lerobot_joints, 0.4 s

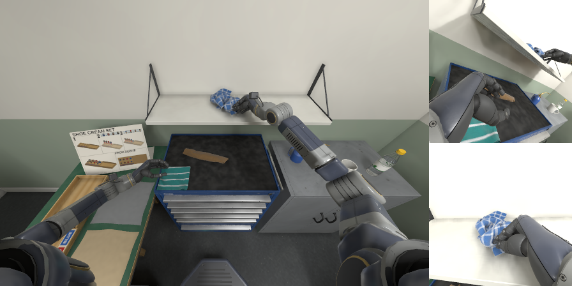R joints 35 65 -65 75 53 -35 53, 712 -95 1320, 35 67 -66, 93 -20 30, 0, tips 13 48 124, 23 50 126, 3 53 127, -13 47 122, -27 49 109. L joints 76 58 -115 63 -2 54 124, 500 238 1120, 4 -96 -26, -98 0 -18, 30, tips 15 -24 124, 21 -69 125, 4 -69 126, -13 -70 122, -27 -71 109. Torso joints 836. Base. Head 0 46. Camera 116 1 1698, 70 0 -72, 0 -100 0
{"right_j1.pos": 35.1, "right_j2.pos": 65.4, "right_j3.pos": -64.8, "right_j4.pos": 74.9, "right_j5.pos": 52.7, "right_j6.pos": -35.4, "right_j7.pos": 53.4, "right_grip.pos": 0, "right_thumb_x.pos": 13.0, "right_thumb_y.pos": 47.7, "right_thumb_z.pos": 124.1, "right_index_x.pos": 22.9, "right_index_y.pos": 50.0, "right_index_z.pos": 125.6, "right_middle_x.pos": 2.9, "right_middle_y.pos": 52.6, "right_middle_z.pos": 127.4, "right_ring_x.pos": -12.6, "right_ring_y.pos": 46.9, "right_ring_z.pos": 121.8, "right_little_x.pos": -27.4, "right_little_y.pos": 49.1, "right_little_z.pos": 109.0, "left_j1.pos": 75.6, "left_j2.pos": 57.9, "left_j3.pos": -115.0, "left_j4.pos": 62.8, "left_j5.pos": -1.7, "left_j6.pos": 53.9, "left_j7.pos": 123.8, "left_grip.pos": 31, "left_thumb_x.pos": 15.0, "left_thumb_y.pos": -24.1, "left_thumb_z.pos": 124.3, "left_index_x.pos": 20.8, "left_index_y.pos": -69.1, "left_index_z.pos": 125.5, "left_middle_x.pos": 4.1, "left_middle_y.pos": -69.4, "left_middle_z.pos": 125.5, "left_ring_x.pos": -12.8, "left_ring_y.pos": -70.1, "left_ring_z.pos": 122.0, "left_little_x.pos": -27.3, "left_little_y.pos": -71.3, "left_little_z.pos": 109.3, "t1.pos": 835.7, "forward.pos": 0.0, "left.pos": 0.0, "turn_left.pos": 0.0, "pan.pos": 0.1, "tilt.pos": 45.7}

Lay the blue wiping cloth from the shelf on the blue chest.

{"right_j1.pos": 35.9, "right_j2.pos": 66.9, "right_j3.pos": -63.5, "right_j4.pos": 77.3, "right_j5.pos": 52.9, "right_j6.pos": -38.6, "right_j7.pos": 54.7, "right_grip.pos": 0, "right_thumb_x.pos": 16.0, "right_thumb_y.pos": 60.8, "right_thumb_z.pos": 119.1, "right_index_x.pos": 19.9, "right_index_y.pos": 40.0, "right_index_z.pos": 121.6, "right_middle_x.pos": 3.9, "right_middle_y.pos": 43.6, "right_middle_z.pos": 123.4, "right_ring_x.pos": -12.6, "right_ring_y.pos": 47.4, "right_ring_z.pos": 121.8, "right_little_x.pos": -27.7, "right_little_y.pos": 49.2, "right_little_z.pos": 109.0, "left_j1.pos": 75.7, "left_j2.pos": 57.9, "left_j3.pos": -115.1, "left_j4.pos": 62.8, "left_j5.pos": -1.7, "left_j6.pos": 53.9, "left_j7.pos": 123.8, "left_grip.pos": 31, "left_thumb_x.pos": 14.8, "left_thumb_y.pos": -24.1, "left_thumb_z.pos": 124.8, "left_index_x.pos": 20.8, "left_index_y.pos": -69.3, "left_index_z.pos": 125.8, "left_middle_x.pos": 4.1, "left_middle_y.pos": -68.9, "left_middle_z.pos": 125.8, "left_ring_x.pos": -12.8, "left_ring_y.pos": -70.4, "left_ring_z.pos": 122.0, "left_little_x.pos": -27.0, "left_little_y.pos": -71.5, "left_little_z.pos": 109.3, "t1.pos": 835.8, "forward.pos": 0.1, "left.pos": 0.0, "turn_left.pos": 0.0, "pan.pos": 0.2, "tilt.pos": 45.7}
